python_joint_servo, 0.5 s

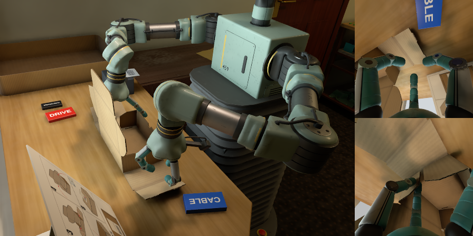R joints 85 27 -83 101 -138 113 105, 524 -99 889, 14 0 -99, -34 94 -4, 69, tips 0 -3 145, 98 58 126, 0 11 142. L joints 89 49 -81 101 -121 111 106, 501 246 932, 0 -14 -99, -1 99 -14, 40, tips 0 28 133, 24 -14 132, -24 -14 133. Torso joints 303. Base. Camera 773 750 1482, -43 -71 -55, -88 48 6
right.servo_j([1.488, 0.473, -1.454, 1.758, -2.412, 1.975, 1.836])
right.gripper.move(0.069)
right.move_thumb(0.000, -0.003, 0.145)
right.move_index(0.098, 0.058, 0.126)
right.move_middle(0.000, 0.011, 0.142)
left.servo_j([1.561, 0.863, -1.422, 1.760, -2.103, 1.945, 1.849])
left.gripper.move(0.040)
left.move_thumb(0.000, 0.028, 0.133)
left.move_index(0.024, -0.014, 0.132)
left.move_middle(-0.024, -0.014, 0.133)
torso.move(0.303)
base.move(0.000, 0.000, 0.000)

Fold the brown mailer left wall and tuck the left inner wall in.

right.servo_j([1.491, 0.466, -1.458, 1.730, -2.390, 1.982, 1.806])
right.gripper.move(0.073)
right.move_thumb(0.000, 0.016, 0.132)
right.move_index(0.095, 0.056, 0.129)
right.move_middle(0.006, -0.004, 0.136)
left.servo_j([1.364, 0.879, -1.406, 1.775, -2.145, 1.764, 1.919])
left.move_index(0.025, -0.014, 0.132)
left.move_middle(-0.025, -0.014, 0.132)
